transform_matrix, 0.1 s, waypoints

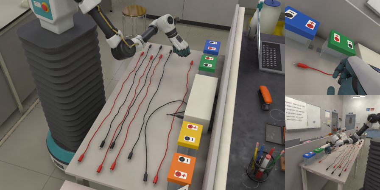R 383 -532 97, 6 4 -100, 2 -100 -4, 11, tips 17 29 106, 17 65 108, 6 43 74, -10 40 66, -22 39 60. Base. Camera -849 -1136 1019, 60 43 -67, 58 -81 0
matrix: 0.998 0.016 0.063 0.383 0.013 -0.999 0.039 -0.532 0.063 -0.038 -0.997 0.097; gripper: 0.011; thumb: 0.017 0.029 0.106; index: 0.017 0.065 0.108; middle: 0.006 0.043 0.074; ring: -0.010 0.040 0.066; little: -0.022 0.039 0.060
base: 0.000 0.000 0.000

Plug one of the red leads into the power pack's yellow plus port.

matrix: 0.973 0.229 0.023 0.435 0.229 -0.973 0.007 -0.559 0.024 -0.001 -1.000 0.061; thumb: 0.017 0.029 0.107; middle: 0.006 0.044 0.073; ring: -0.010 0.041 0.066; little: -0.021 0.039 0.060
base: 0.000 0.000 0.001
